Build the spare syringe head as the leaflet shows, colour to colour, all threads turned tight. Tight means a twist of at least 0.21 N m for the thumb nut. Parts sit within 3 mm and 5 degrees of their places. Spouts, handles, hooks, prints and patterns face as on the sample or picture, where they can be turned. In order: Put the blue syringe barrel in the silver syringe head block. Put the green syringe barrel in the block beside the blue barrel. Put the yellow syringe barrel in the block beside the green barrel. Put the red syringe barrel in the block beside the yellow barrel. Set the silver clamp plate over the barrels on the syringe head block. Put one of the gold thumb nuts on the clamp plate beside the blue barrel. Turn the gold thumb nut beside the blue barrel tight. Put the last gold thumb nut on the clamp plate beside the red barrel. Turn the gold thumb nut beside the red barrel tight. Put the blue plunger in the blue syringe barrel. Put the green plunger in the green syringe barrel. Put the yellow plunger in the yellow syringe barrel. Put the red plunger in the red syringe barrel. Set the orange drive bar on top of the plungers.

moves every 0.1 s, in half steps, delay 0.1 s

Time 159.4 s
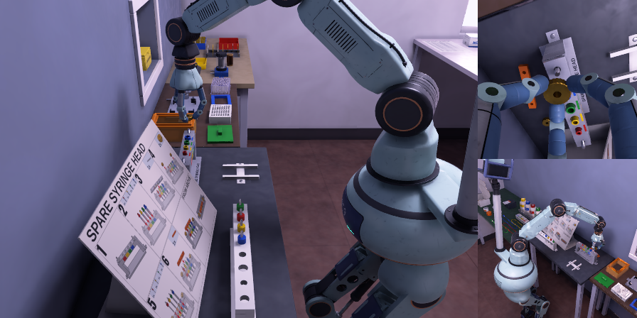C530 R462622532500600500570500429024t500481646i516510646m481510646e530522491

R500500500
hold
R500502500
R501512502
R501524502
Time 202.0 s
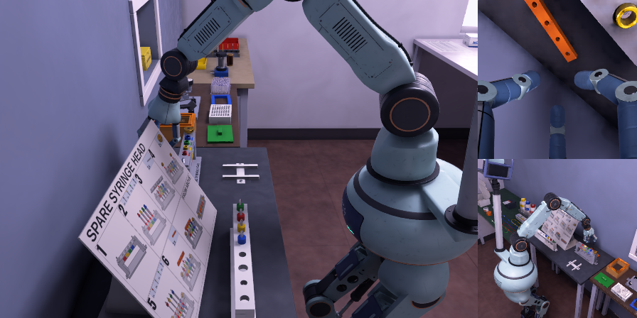C530 R441631499467594509520516403042t500471646i525515646m475515646e529517475

R491548428492492468500
R493546439495490471500
R495544455496490475500
R496540470495490478500
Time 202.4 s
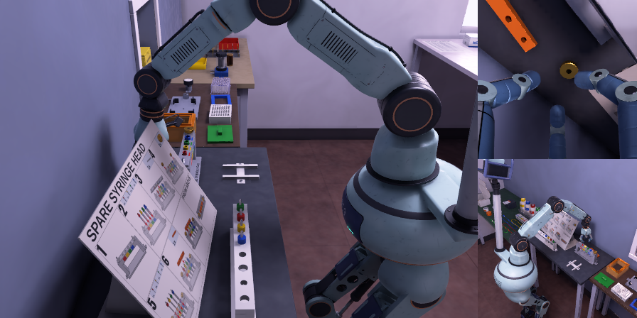C530 R440641484489599502529505404042t500471646i525515646m475515646e519528471

R498528484498492484500
R498518494497492490500
R500508500
hold
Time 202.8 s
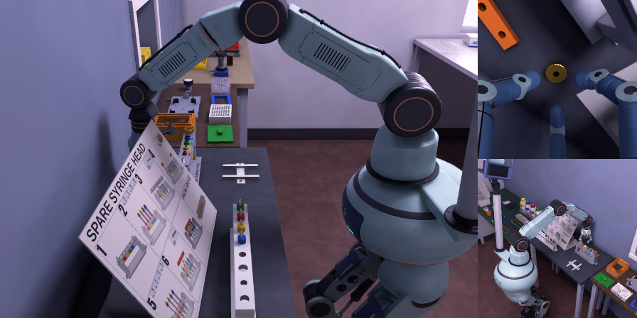C530 R440647481500600500535500406042t500471646i525515646m475515646e513537470

R500500500
R500500500502500499500
hold
R500500500500500500500
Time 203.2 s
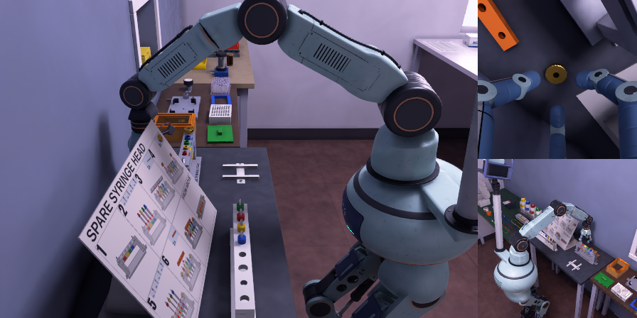C530 R440647482500600500535500406042t500471646i525515646m475515646e513538470

R500504500
R497522500
R496542498
R496544498
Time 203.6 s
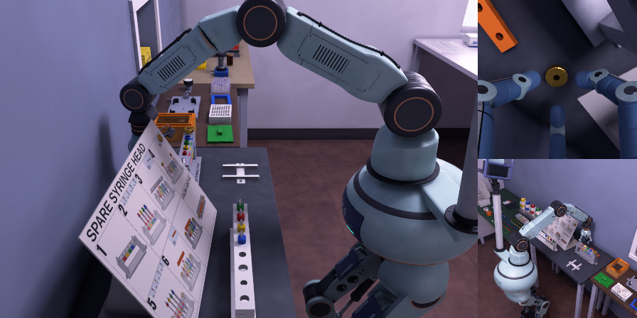C530 R440650481500600500535500406042t500471646i525515646m475515646e512539470

R499536498
R500524500
R501518502
R498508501
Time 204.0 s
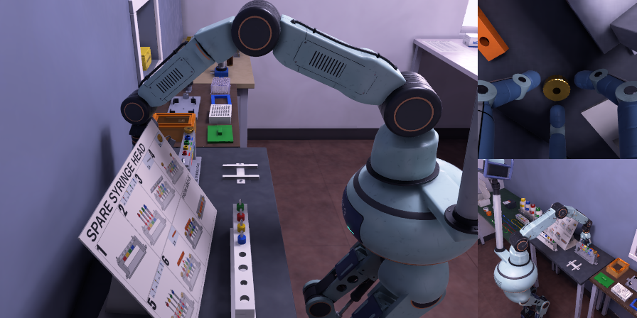C530 R440657481500600500535500406042t500471646i525515646m475515646e510544470

R500502500
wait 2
Rt500505500i497497500m503498500
hold
Rt500505500i496498500m503498500
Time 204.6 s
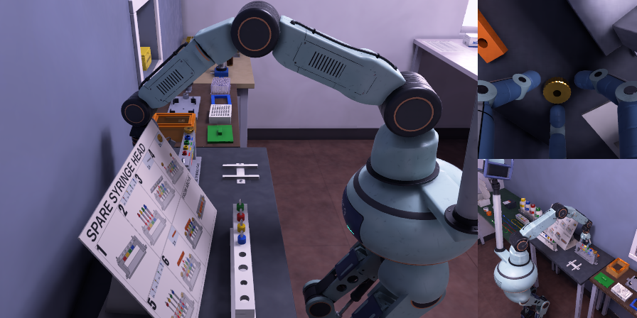C530 R440658481500600500535500406041t500472646i524514646m475515646e510545471

Rt500505500i496498500m504498500
Rt500505500i496498500m503498500
Rt500505500i496498500m503498500
Rt500505500i496498500m504498500
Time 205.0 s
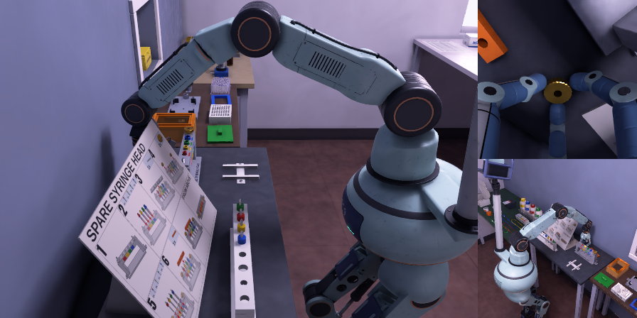C530 R440658481500600500535500406030t500479647i520512646m479512646e510545471

Rt500501500i499499500m501499500
Rt500506497i492495496m508495496
R500502500t500511494i485491492m515491492
Rt500515492i481488489m519489490
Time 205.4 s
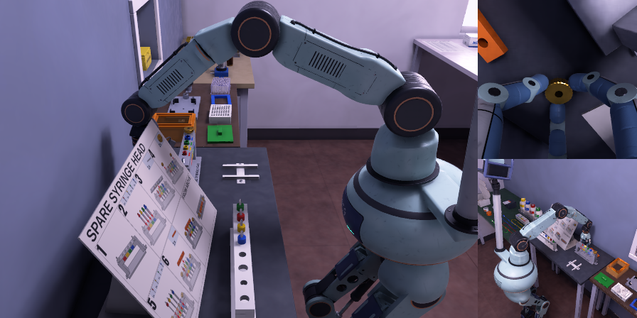C530 R440658481500600500535500406027t500481647i518511647m480512647e510545471

Ri482489490
hold
Rt500513494
Rm518491491
R500498500
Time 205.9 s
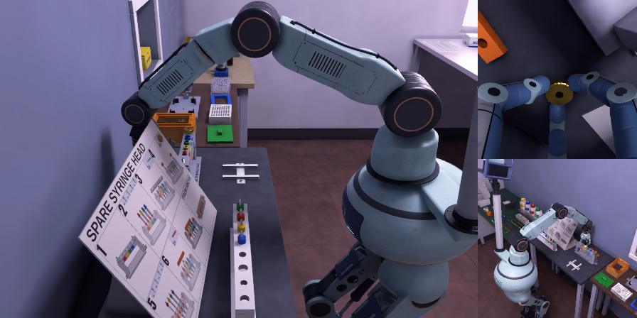C530 R440658481500600500535500406024t500483646i518510646m481511646e510545471

R500492500
R500484500
R500472500
R500462500
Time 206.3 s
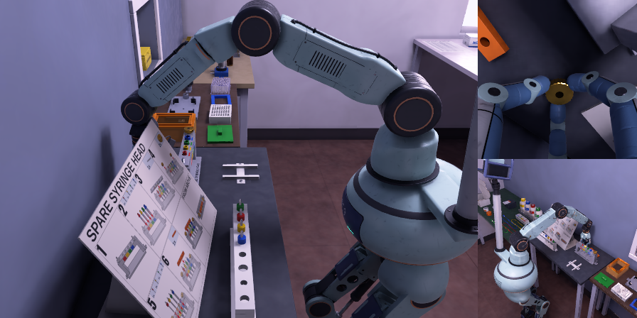C530 R440657481500600500535500406024t500483646i518510646m482511646e510544470

R501456502500492500500i481491490
R504452505500484500500
R509442511500476500500
R514434517500470500500
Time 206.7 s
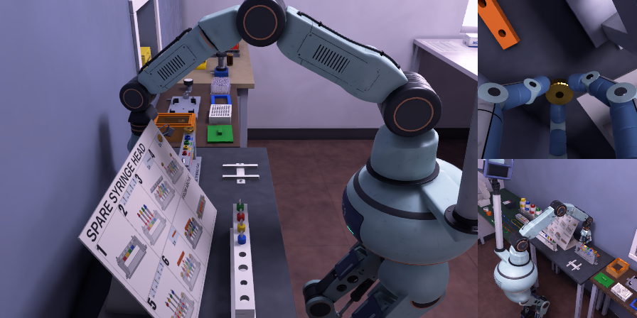C530 R440647482500600500541500409024t500483646i518510646m482511646e513538470

R522428528500466500500
R533432535499468498500
R542442530499468498500
R549452520500468500500
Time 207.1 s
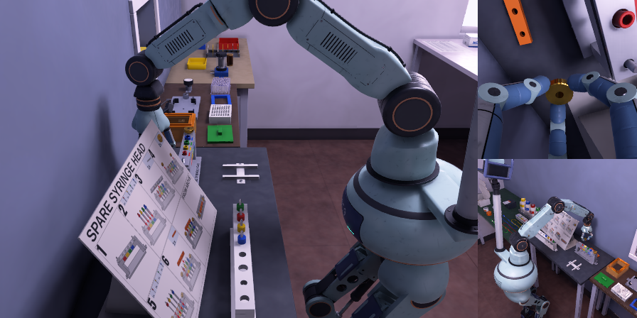C530 R445632487500600500561500421024t500483646i518510646m482511646e520527472

R555462505502468499500
R558472492502466499500
R553482486500466500500
R540490483500470500500t500512494i480491489
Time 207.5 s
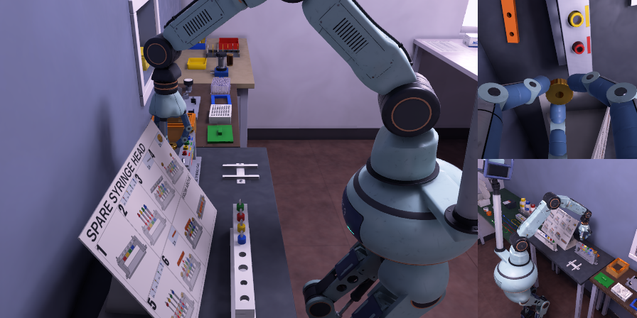C530 R457624489500600500579500439024t500483646i518510646m482511646e530516472

R528494488499474498500
R515498493499480498500
R507500497
hold
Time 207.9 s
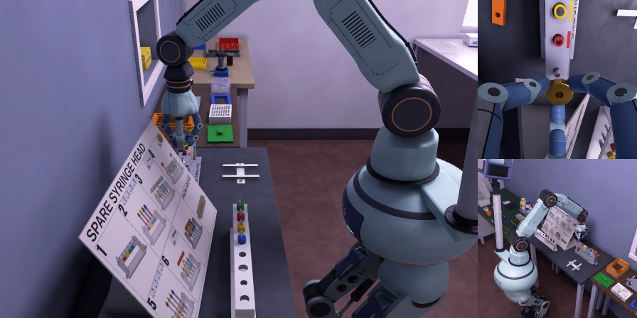C530 R463622486500600500590500456024t500482646i517511646m481511646e535511470

hold
hold
R496510501
R491522502
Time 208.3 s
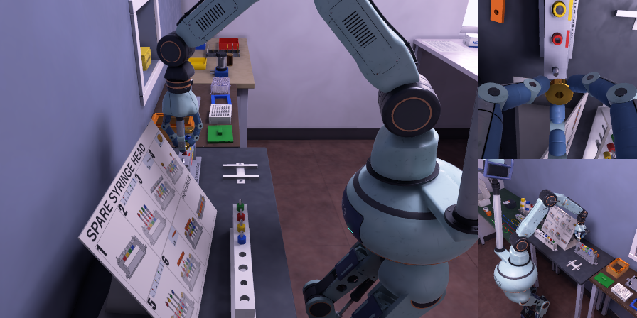C530 R463622486500600500590500457024t500482646i517511646m481511646e535511470

R493528501
R497526500
R500518500
R502514499
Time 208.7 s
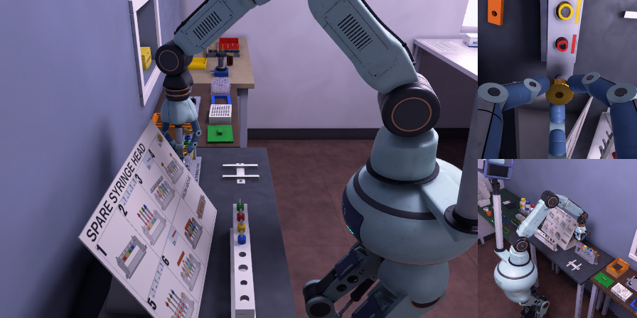C530 R462628486500600499590500457024t500482646i517511646m481511646e532514471

R502512499
R500510500
Rm519492490
hold
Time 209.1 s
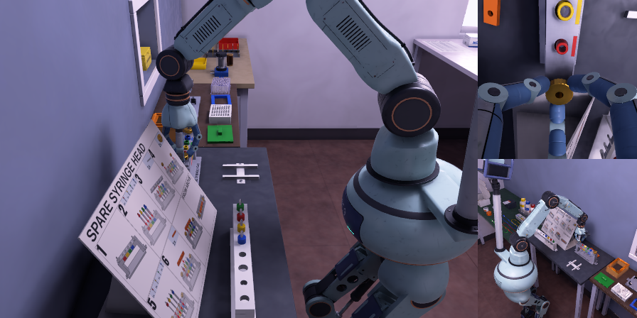C530 R462630486500600499590500457024t500482646i517511646m481511646e531515471

hold
R502506499
R503510498500506500500
R503506498500546500500
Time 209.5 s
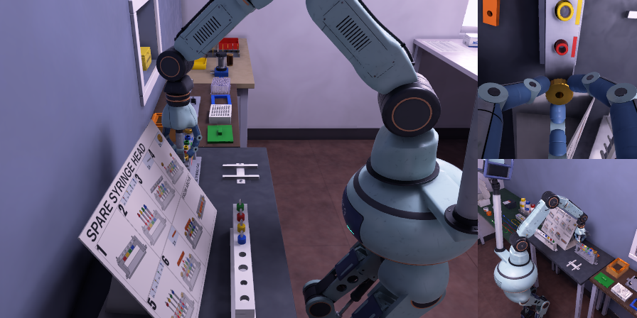C530 R463631486500600500590500456024t500482646i518511646m482511646e530515471

R503502498502588499500
R503502498502606499500
R502502499500610500500i479494490m517490491
R502502499500610500500
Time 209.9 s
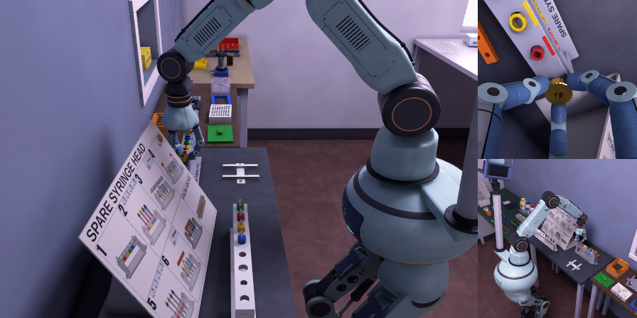C530 R463631486500600500546500411024t500482646i519508646m483512645e530515471

R500502497499612498500
R500502497499610498500
R499502498500612500500
R498502497500610500500i479495489m516490491
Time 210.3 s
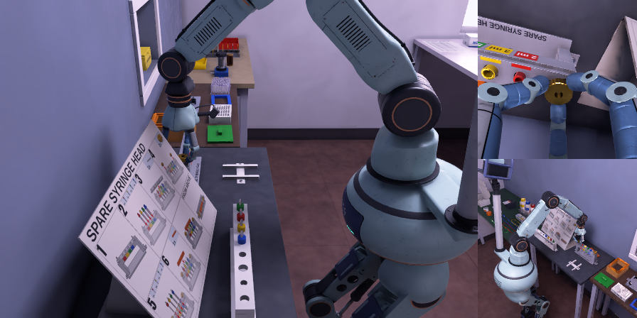C530 R463631486500600500465500406024t500482646i518509646m482511645e530515471

R498502497500612500500
R497502500500612500500
R497502500500612500500i479496490
R497502500500610500500
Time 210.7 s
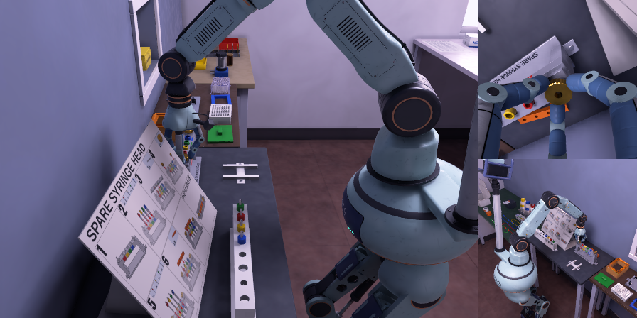C530 R463631486500600500407500464024t500482646i518509645m482511645e531515471

R496502501500612500500
R496500501500610500500
R497500502500602500500
R497502502500564500500
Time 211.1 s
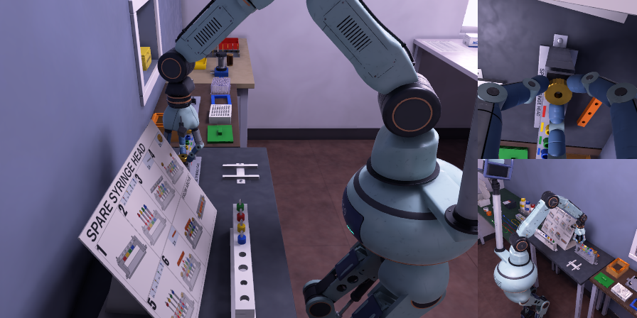C530 R463631486500600500410500544024t500481646i517510645m481510645e530515471

R497502502500524500500
hold
Ri482492491m519493491
Rt500510496i486494494m515495494
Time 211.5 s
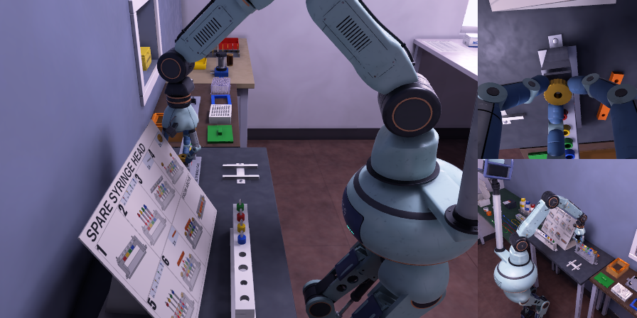C530 R463632486500600500420500560024t500481646i516511645m481509645e530515471

Rt500503499i495498498m505498498
R498500504500498500500t500499500i501501500m499500500
R498500504500494500500t500497500i503502500m497501500
R500500503500490500500t500496500i504503500m496503500
R501496502500480500500t500493499i506503500m495505500
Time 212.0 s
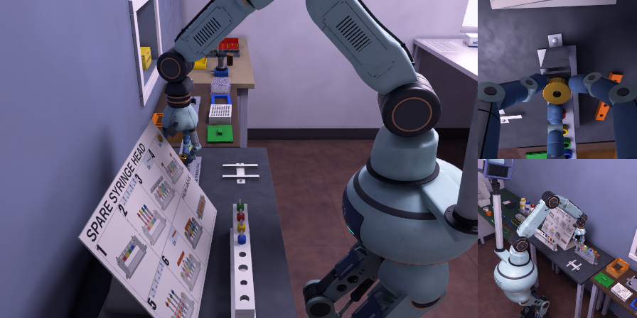C530 R463631486500600500418500558030t500478647i518512646m478510646e530515471

R500490500500464500500t500494500i504501501m498503501
R500492500500434500500t500496500i503500501
R500498500500408500500m501501501
R500500500500398500500i501500500
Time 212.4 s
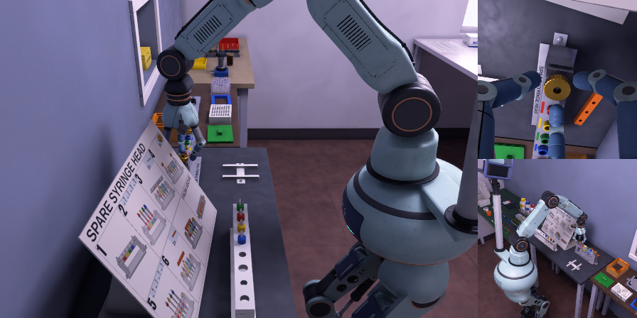C530 R463630486500600500403500523040t500472646i523514646m475513646e531515471

R500500500498396501500
R500500500498394501500
R500500500500394500500
R500500500500394500500
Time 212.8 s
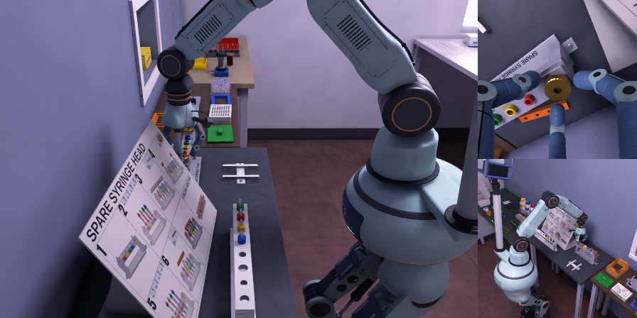C530 R463630486500600500415500447040t500472646i524514646m476514647e531515471

R500500500500396500500
R500500500501396502500
R500500500500396503500
R500500500500394500500
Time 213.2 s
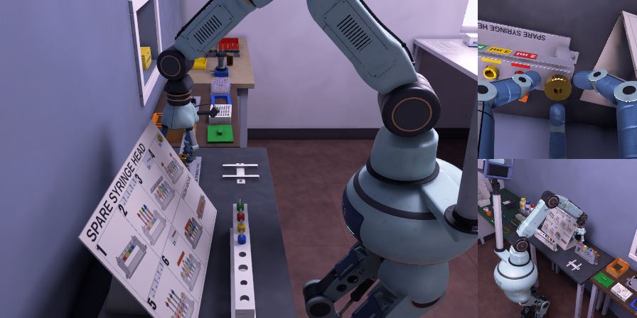C530 R463630486500600500479500402040t500472646i524514646m476514647e531515471

R500500500500396500500
R500500500500396500500
R500500500500396500500
R500500500500396500500
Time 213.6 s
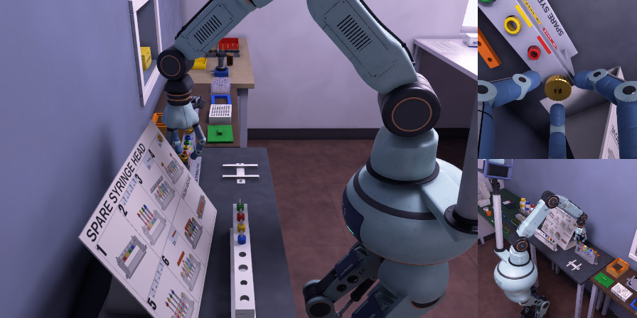C530 R463630486500600500555500417040t500472646i524514646m476514647e531515471

R500500500500404500500
R500500500500440500500
hold
hold
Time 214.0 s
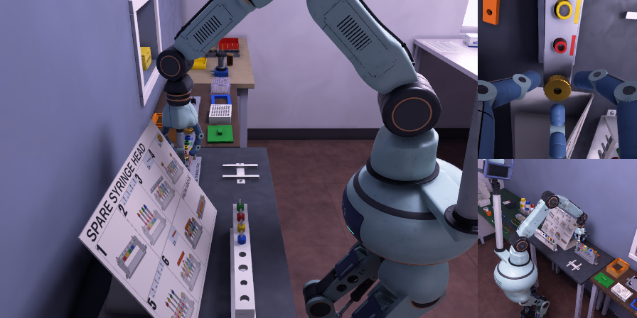C530 R463630486500600500591500459040t500472646i524514646m476514647e531515471

R500500500498500501500
hold
R500500500500500500500
Rt500505500i496498500m505497500
R500504500t500510500
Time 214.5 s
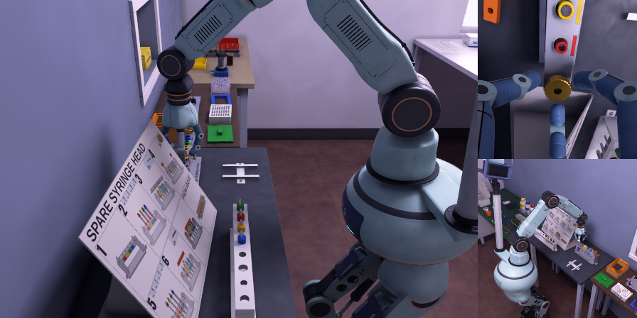C530 R463630486500600500591500459040t500472646i524514646m476514647e531515471

R500508500t500504500i496498500m505497500
R500508500500502500500t500505500i496497500m505497500
R502504499500504500500i496497500
R502500499500512500500t500501500i500499500m502499499
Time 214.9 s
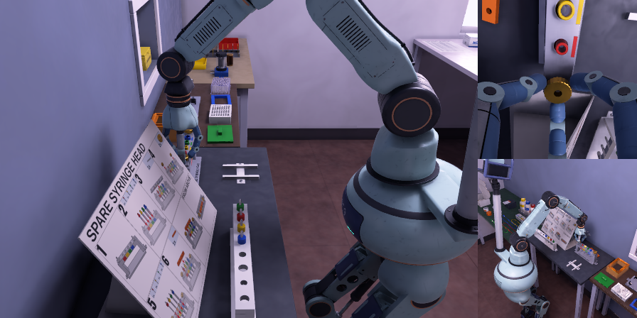C530 R463631486500600500591500459029t500478646i520512646m481511647e530515471

R500500500500524500500t500504498i495497497m507496496
R500500500500558500500t500508496i490495495m511493494
R501500502500592500500t500511495i487494494m513491493
R501500502500604500500t500511495i486494494m513491493
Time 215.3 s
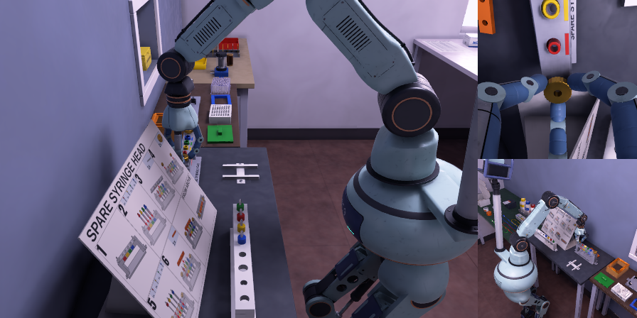C530 R463631486500600500579500438025t500480646i519510646m483511646e530515471

R500500500502608499500t500512495i485493493m515490492
R500498500502608499500t500513494i484492491m517489490
R500498500500608500500t500514494i483492491
R500498500500608500500
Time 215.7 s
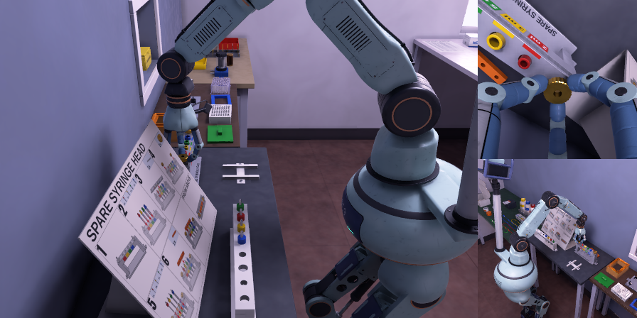C530 R463631486500600500510500401024t500480646i518510646m483510646e530515471

R500498500499608498500m517489490
R500498500500608500500
R500498500500608500500
R500498500500610500500
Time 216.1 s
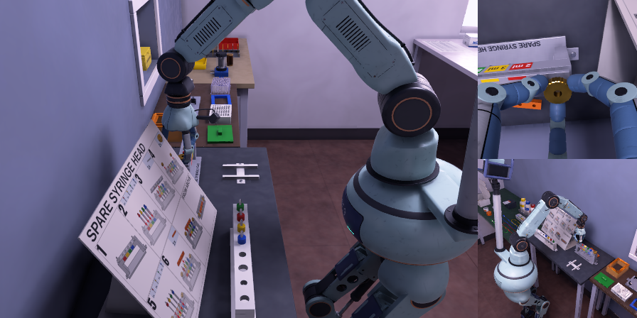C530 R463632486500600500435500424024t500480646i518510646m484510646e530515471

R500498500500606500500
R500498500500606500500
R500498500500608500500
R500498500500608500500
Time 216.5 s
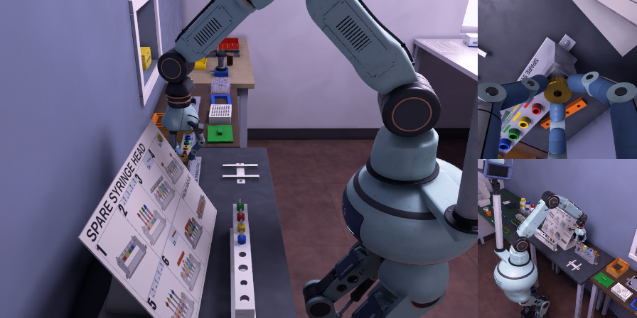C530 R463632486500600500400500496024t500480646i518510646m483510646e530515471

R500498500500598500500
R500498500500564500500t500514493m516488490
hold
R500498500500504500500t500511494i486494493m513490492
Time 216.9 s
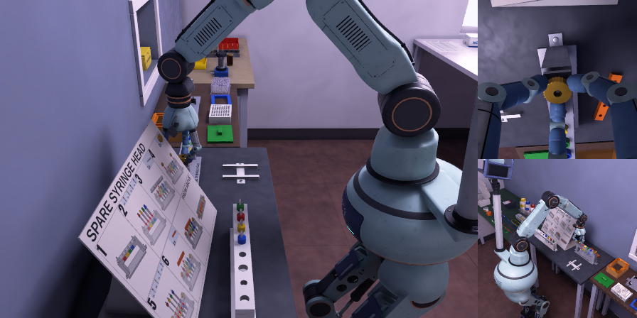C530 R463632486500600500420500559024t500480646i518510646m483510646e530515471

Rt500509496i489495495m511491494
hold
Rm511492494
hold
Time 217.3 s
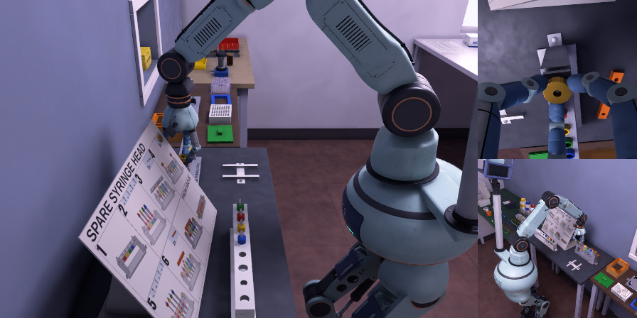C530 R463631486500600500421500561024t500480646i518510646m483509646e530515471

hold
R500496500
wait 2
Rt500508497i492496496m508494496
R500498500500498500500t500503499i497499499m503498499
R500496500500494500500t500499500i501501500m499501500
R500496500500490500500t500497500i503502500m497502500
R500494500500480500500t500495500i504502500m496502500
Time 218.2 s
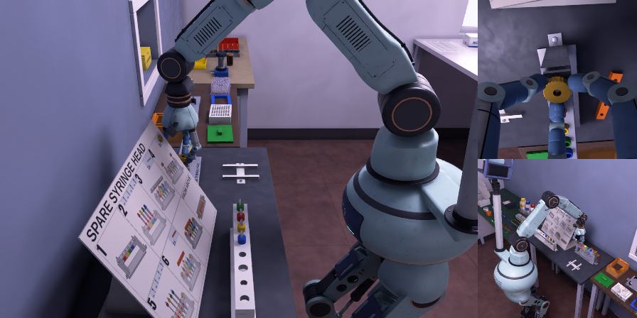C530 R463631486500600500419500558028t500478647i519511646m481510647e531515471

R502492499500464500500t500494500i505503500m494503500
R502494499500434500500t500496500m496503500
R500500500500408500500
R500502500499398498500
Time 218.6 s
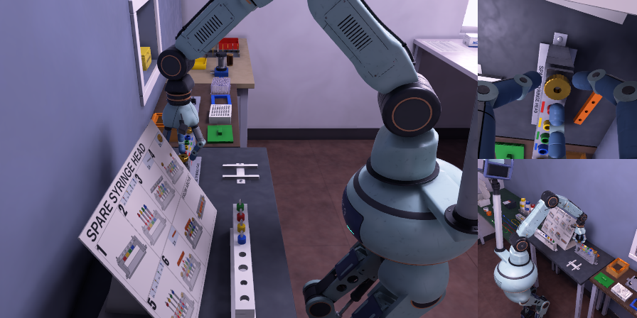C530 R463630486500600500403500523039t500472647i523514646m476513647e531514470

R500500500499396498500
R500500500498394501500i500500501
R500500500498394501500
R500500500500394500500
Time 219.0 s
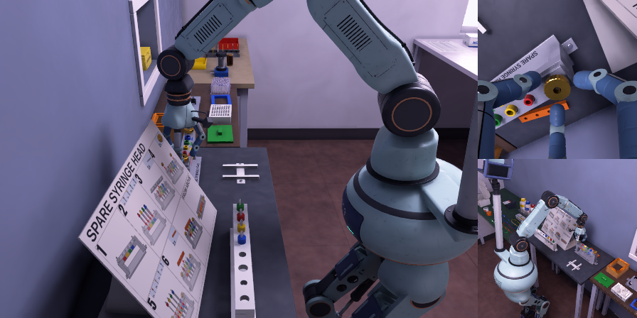C530 R463630486500600499415500447040t500472646i524514646m476514647e531515471

R500500500501396502500
R500500500501396502500
R500500500500394500500
R500500500500396500500
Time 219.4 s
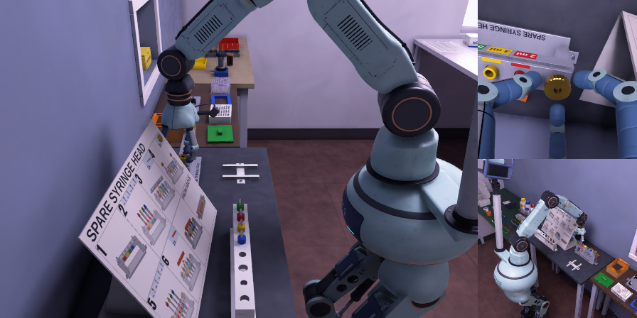C530 R463630486500600500478500402040t500472646i524514647m476514647e531514471

R500500500500394500500
R500500500500394500500
R500500500500394500500
R500500500498396501500
